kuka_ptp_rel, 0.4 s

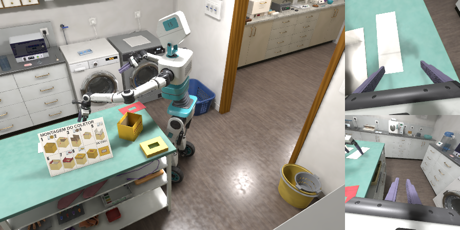R joints 51 27 -47 114 -142 66 25, 571 7 216, 67 56 -49, 64 -77 0, 26. L joints 80 64 -86 55 -105 65 37, 569 647 71, 29 27 -92, 67 -74 0, 128. Torso joints 390. Base. Camera -617 1814 1348, 28 -74 -61, -93 -36 1

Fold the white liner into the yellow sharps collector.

L: PTP_REL {A1 -3.66, A2 -5.13, A3 2.88, A4 -20.58, A5 5.04, A6 -9.18, A7 -15.69}
